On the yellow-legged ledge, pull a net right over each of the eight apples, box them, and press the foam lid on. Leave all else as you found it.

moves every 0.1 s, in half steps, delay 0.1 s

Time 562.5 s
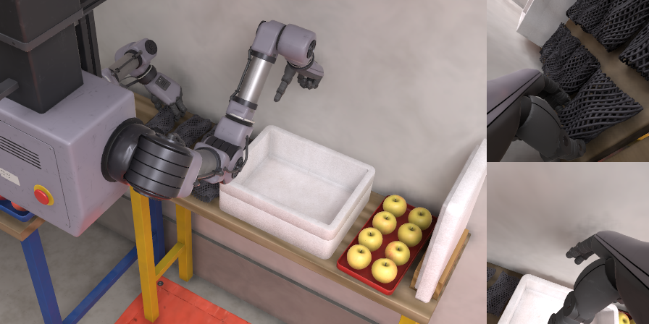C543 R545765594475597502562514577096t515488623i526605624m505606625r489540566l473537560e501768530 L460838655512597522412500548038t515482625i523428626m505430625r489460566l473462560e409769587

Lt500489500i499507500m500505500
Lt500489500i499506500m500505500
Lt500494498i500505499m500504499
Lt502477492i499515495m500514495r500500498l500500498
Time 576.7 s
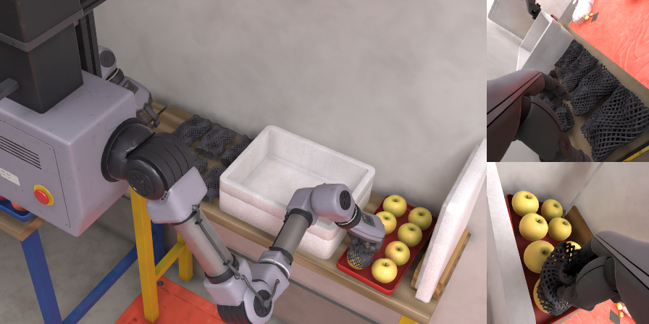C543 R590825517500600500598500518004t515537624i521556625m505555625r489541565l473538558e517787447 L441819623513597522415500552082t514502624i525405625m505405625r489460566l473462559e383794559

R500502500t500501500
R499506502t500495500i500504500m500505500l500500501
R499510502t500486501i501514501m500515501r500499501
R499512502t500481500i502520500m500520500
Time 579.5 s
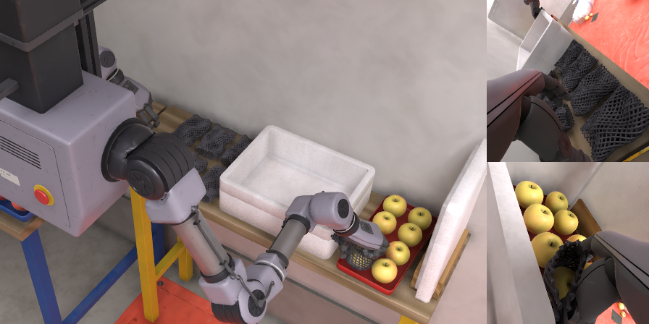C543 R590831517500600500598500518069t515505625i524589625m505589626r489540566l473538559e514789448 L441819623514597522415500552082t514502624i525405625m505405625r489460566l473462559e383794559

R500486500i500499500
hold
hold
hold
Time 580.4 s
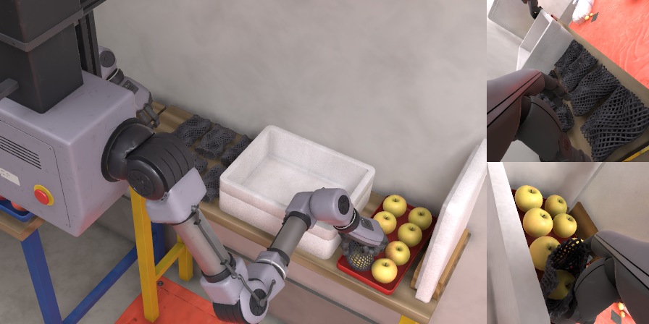C543 R590830518500600500598500518052t515513625i523579625m505581626r489540566l473538559e514789449 L441819623513597522415500552082t514502624i525405625m505405625r489460566l473462559e383794559

R501522498t500507500i500497500m500496499r500500497l500500498
R499526498t500508499
R497526497r500500497l500500498
R497528497r500500497l500500498
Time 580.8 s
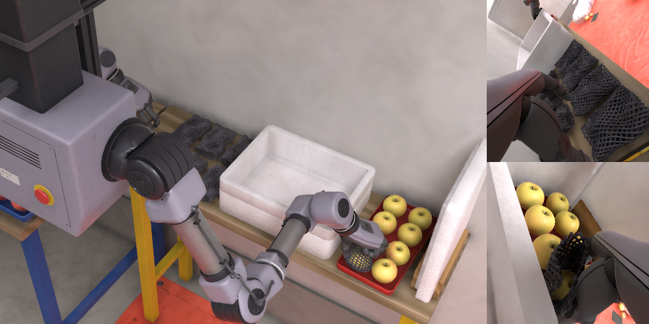C543 R591833518500600500598500518055t515511624i523579626m505581625r489540563l473538557e513790450 L441819623514597522415500552082t514502624i525405625m505405625r489460566l473462559e383794559

R495526496r500500497l500500498
R495520496r500500497l500500498
Rr500501497l500500498
Rl500501498
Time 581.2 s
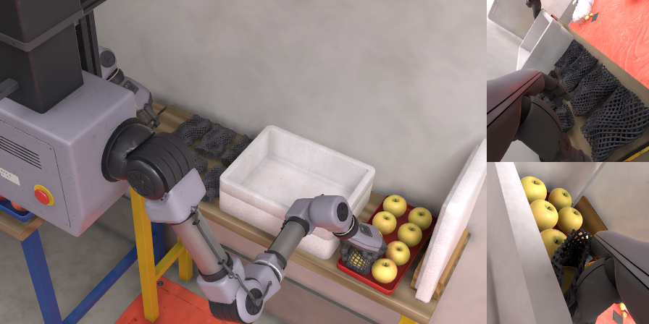C543 R590836518500600500598500518056t515510624i524581626m505582625r489540559l473538555e512791451 L441819623514597522415500552082t514502624i525405625m505405625r489460566l473462559e383794559

Rl500501498
Rr500501499
Rl500501499
Rm500494499r500501499
Rt501514499i499493499m500492499l500501499
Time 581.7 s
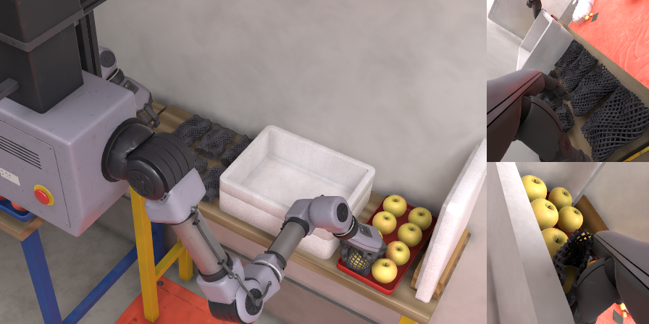C543 R590836518500600500598500518056t515511624i524581626m505582625r488542558l472540553e512791451 L441819623514597522415500552082t514502624i525405625m505405625r489460566l473462559e383794559

Rr500501499
Rt501514499l500500499
R498498499l500500499
R500494500r500500499
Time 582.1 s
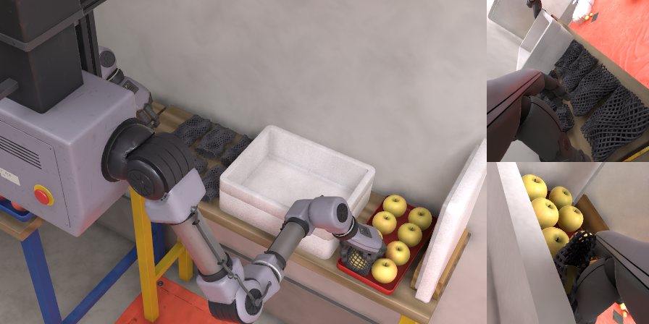C543 R590836518500600500598500518055t515511624i524580625m505582625r488543557l472540552e512791451 L441819623514597522415500552082t514502624i525405625m505405625r489460566l473462559e383794559

R500486500
R502472501
R500456500
R500438500
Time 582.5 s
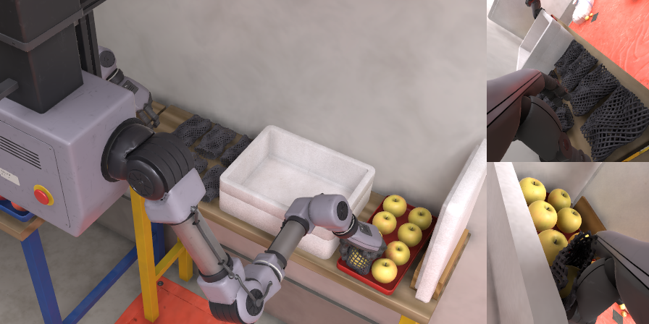C543 R590833518500600500598500518055t515511624i523580625m505582626r488543556l472540551e514790449 L441819623513597522415500552082t514502624i525405625m505405625r489460566l473462559e383794559

R500426500
R502414507496492501500
R499408516491484501500
R493404529489474503500
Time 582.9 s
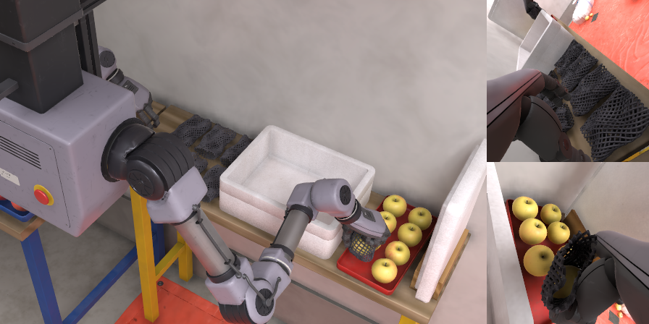C543 R590817518500600499598501521055t515511624i523580625m505582626r488543556l472540551e521785448 L441819623513597522415500552082t514502624i525405625m505405625r489460566l473462559e383794559

R487404542488466505500
R476410551488462505500
R464422558490462505500
R447438563493462508500
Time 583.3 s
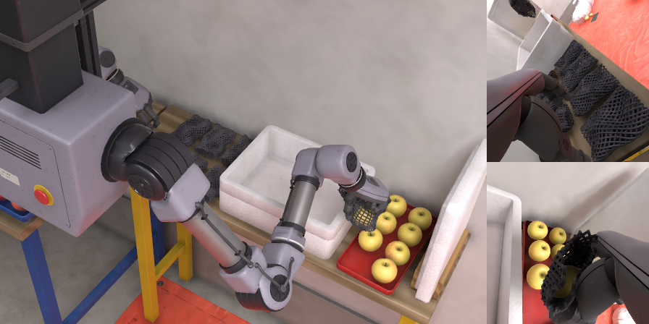C543 R586798527499600490590505543055t515511624i523580625m505582626r488543556l472540551e526784459 L441819623514597522415500552082t514502624i525405625m505405625r489460566l473462559e383794559

R439450569495462511500
R435460570495464511500
R432466571497462510500
R432474571500462508500 L499512502500498500500
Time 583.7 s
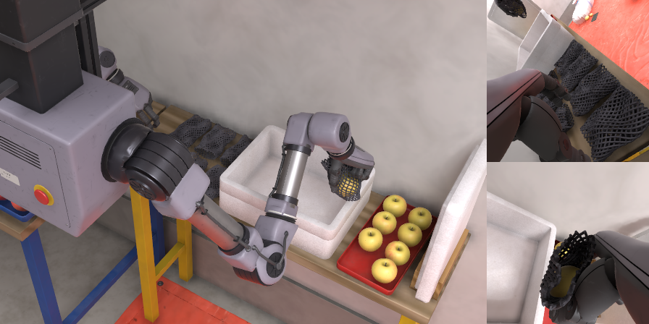C543 R574788540495599486575513565055t515511624i523580625m505582626r488543556l472540551e521787480 L441819623513597522415500552082t514502624i525405625m505405625r489460566l473462559e383794559

R434482572500462508500 L498528501500496500500
R437490575502462507500 L498542499498494499500
R439496577505462506500 L496548501500492500500
R443506579507462504500 L498548501
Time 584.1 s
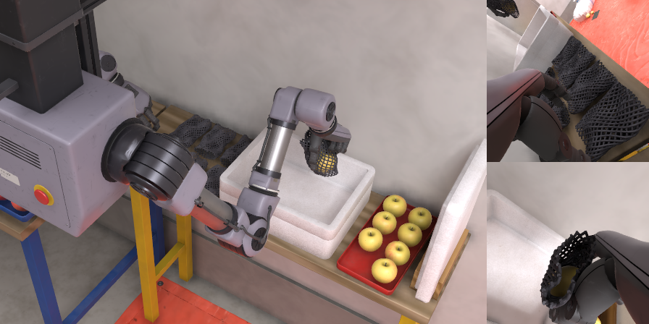C543 R562785554495599485557516581055t515511624i523580625m505582626r488543556l472540551e514787494 L441824624513597522413500550082t514502624i525405625m505405625r489460566l473462559e383795557

R446512582510462503500 L500542500
R449518585512464502500 L502536501
R448522587513464500500 L501536498
R449526585513464498500 L500530500
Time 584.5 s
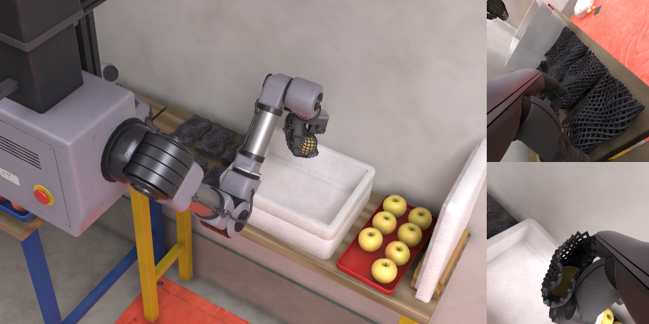C543 R549788573497599490529510595054t515512624i523580625m505582626r488543556l472540551e501786509 L441834624512597523412500548082t514502624i525405625m505405625r489460566l473462559e383796555

R449526585513464498500 L498524499
R457522573513468498500 L500512500
R467516555511476499500 L500504500
R482510530506488500500
